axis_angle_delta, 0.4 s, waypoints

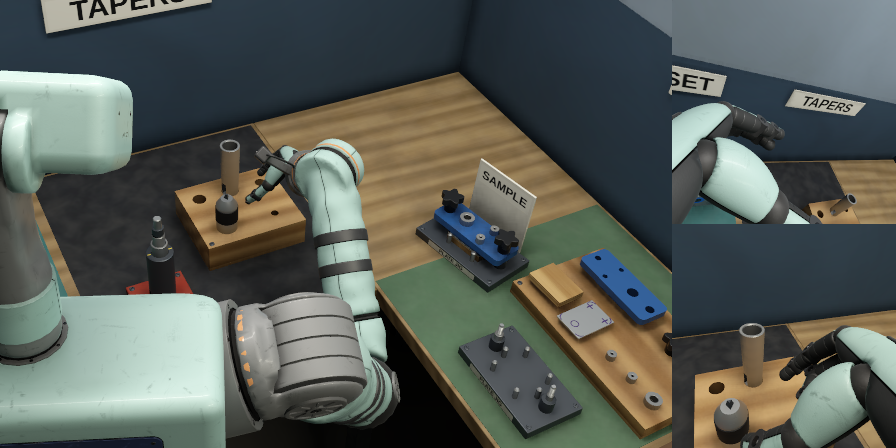R 544 -222 1014, 19 61 -77, 95 -31 0, 35, tips 13 7 105, 13 72 106, 5 37 62. L 438 157 1309, 24 -89 -40, -91 -35 23, 81, tips 13 10 103, 18 -89 104, 3 -89 105. Camera -492 -159 1900, 72 -13 -68, -11 -99 8

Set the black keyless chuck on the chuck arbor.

right position: 0.4 -0.8 -0.4; rotation: -0.04 -0.04 -1.00 5.6; gripper: 3.5; thumb: 0.0 0.1 0.0; index: 0.0 0.0 0.0; middle: 0.0 0.0 0.0
left position: 0.0 0.0 0.0
